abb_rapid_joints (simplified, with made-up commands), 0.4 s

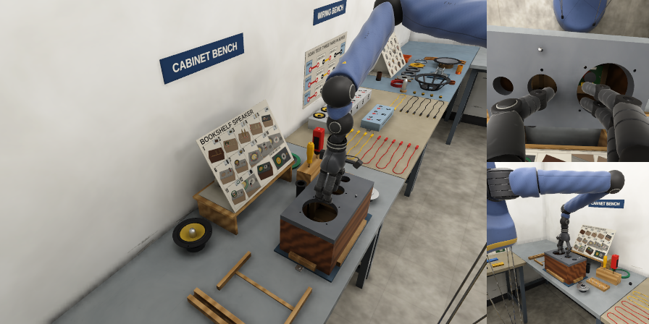R joints 97 44 -119 127 -67 -11 91, 567 -217 200, 1 1 -100, 20 98 1, 49, tips 0 -36 177, 15 35 178, -15 35 178. Torso joints 906. Base. Camera 437 629 890, 40 -73 -56, -90 -44 -6
MoveAbsJ [97.1,44.4,-118.8,127.1,-67.1,-10.8,91.2], v10, fine, tool0;
g_MoveTo 48.6;
Set_thumb [0.0,-36.2,176.5];
Set_index [15.2,34.9,178.3];
Set_middle [-15.2,34.8,177.9];
Set_torso [905.9];
Set_base [0.0,0.0,0.0];

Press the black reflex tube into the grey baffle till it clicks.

MoveAbsJ [101.0,48.0,-118.8,123.8,-68.2,-5.6,84.8], v200, fine, tool0;
g_MoveTo 54.0;
Set_thumb [0.0,-38.6,176.5];
Set_index [15.2,37.4,177.5];
Set_middle [-15.2,37.2,177.8];
Set_torso [908.2];
